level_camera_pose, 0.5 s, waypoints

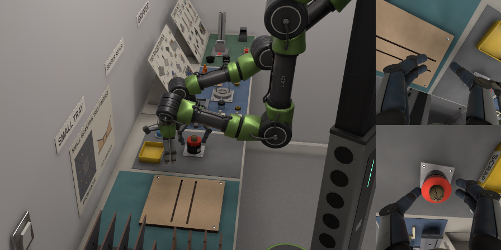R 21 1114 1676, -6 100 1, -99 -6 -11, 67, tips 0 -42 145, 12 42 147, -12 42 147. L -69 1051 1482, 1 100 -7, -18 7 98, 44, tips 0 31 145, 12 -30 146, -12 -30 146. Base. Camera 1170, 0 53 85, 100 0 0
R505779669494600501401494489067t500500500i500500500m500500500 L483763620501600493482507598044t500500500i500500500m500500500 B500500500

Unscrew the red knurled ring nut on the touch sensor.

R505778669499600505471495596067 L483763621i500499500m500499500
